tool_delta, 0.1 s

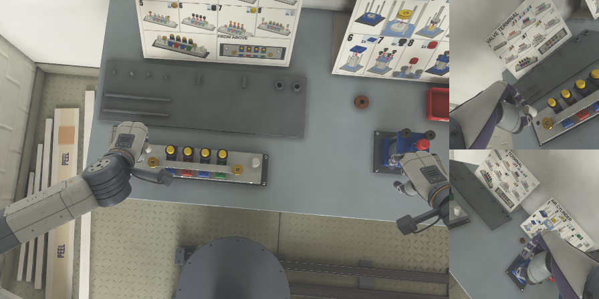R 387 845 77, 0 100 0, -21 0 98, 14, tips 15 26 124, 15 67 125, 6 43 74, -10 40 66, -22 39 60. L -179 909 151, 0 100 -2, -9 -2 -100, 8, tips 15 -31 124, 16 -62 125, 6 -45 63, -10 -42 56, -22 -41 51. Camera 1078, 1 99 16, 100 -1 0

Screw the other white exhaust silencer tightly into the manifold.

R500500500500500500501t500500500i500500500m500500500r500500500l500500500 L469501538500500500492t502490498i502511497m500500500r500500500l500500500
